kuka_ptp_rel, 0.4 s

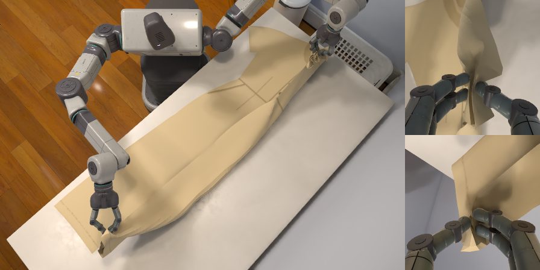R joints 134 20 -91 62 57 -58 -53, 1008 -151 248, 86 1 -51, -15 96 -23, 3, tips 0 -10 143, 12 9 144, -12 10 145. L joints 78 143 -43 87 -58 108 7, 294 662 254, 0 1 -100, 71 71 1, 5, tips 0 12 145, 12 -11 146, -12 -10 145. Torso joints 21. Camera 1018 182 1351, -31 0 -95, 0 100 0

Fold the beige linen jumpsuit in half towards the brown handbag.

R: PTP_REL {A1 -1.99, A2 -3.80, A3 -0.69, A4 -10.39, A5 -0.84, A6 8.75, A7 -8.31}
R: GRIP(0.5)
L: PTP_REL {A1 0.19, A2 -0.01, A3 -0.01, A4 0.15, A5 0.07, A6 0.83, A7 -1.36}
L: GRIP(0.0)
